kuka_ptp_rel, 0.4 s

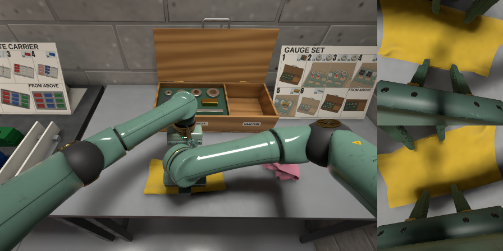R joints 69 11 -102 105 80 -100 131, 353 9 46, 21 0 -98, 0 -100 0, 44. L joints 57 2 -65 63 97 -120 -85, 455 12 44, -21 0 -98, -2 100 1, 44. Torso joints 390. Base. Head 0 50. Camera 126 0 603, 64 0 -77, 0 -100 0

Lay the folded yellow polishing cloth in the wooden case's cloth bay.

R: PTP_REL {A1 -1.59, A2 -0.20, A3 -0.45, A4 -1.86, A5 -2.22, A6 1.57, A7 -1.44}
L: PTP_REL {A1 -1.22, A2 -0.21, A3 -0.20, A4 -0.79, A5 -2.09, A6 1.93, A7 -1.58}
